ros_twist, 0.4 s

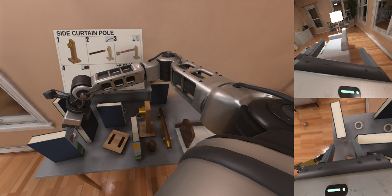R 482 21 996, 24 47 -85, 89 -45 0, 54. L 175 622 1144, 55 83 -7, 74 -52 -43, 110. Base. Head -40 40. Camera 105 -55 1353, 58 -50 -64, -65 -76 0

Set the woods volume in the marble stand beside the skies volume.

right_twist: {linear: {x: 0.016, y: 0.031, z: -0.056}, angular: {x: 0.01, y: 0.02, z: 0.02}}
right_gripper: {position: 0.054}
left_twist: {linear: {x: 0.000, y: 0.000, z: 0.000}, angular: {x: 0.00, y: 0.00, z: 0.00}}
left_gripper: {position: 0.110}
cmd_vel: {linear: {x: 0.000, y: 0.000}, angular: {z: 0.000}}
head: {pan: 0.00, tilt: 0.00}
